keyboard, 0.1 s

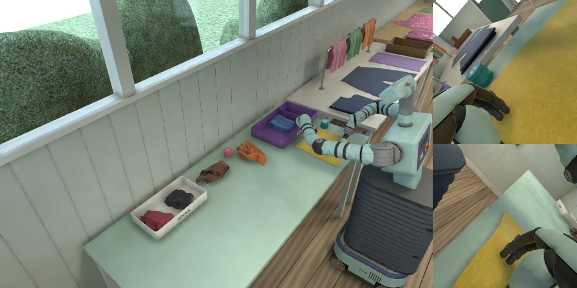R 727 1252 1573, -4 100 -4, -72 -5 -69, 50, tips 13 8 104, 18 70 105, 3 71 105. L 574 1252 1734, 4 100 4, -72 6 -69, 50, tips 12 -8 104, 18 -70 105, 3 -71 105. Base. Camera 1267, -3 59 80, 100 5 0

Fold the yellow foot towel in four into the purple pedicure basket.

R> d1 f1 x1 L> a1 f1 x1
